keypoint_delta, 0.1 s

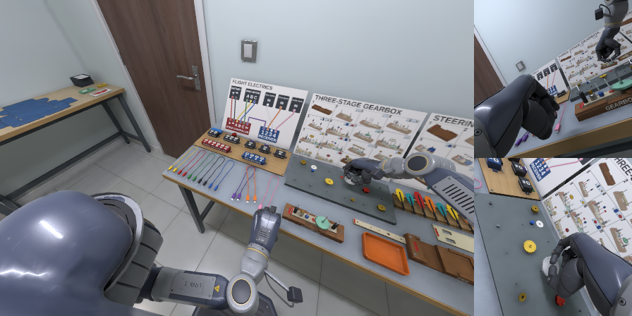R 454 510 389, -1 100 3, -23 -3 97, 0, tips 17 37 106, 21 53 108, 7 44 64, -10 41 57, -22 41 52. L 129 503 234, 39 65 66, -19 75 -63, 0, tips 21 -44 80, 18 -48 125, 6 -43 74, -10 -40 66, -22 -38 60. Base. Camera 573, 0 70 71, 100 0 0

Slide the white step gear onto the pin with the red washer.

R489486493500500499500500499t502508496i500491494m500501499r500501499l500501500 L500500500500500500499500500t501499501i499499501m500500501r500500500l500500501 B500500500
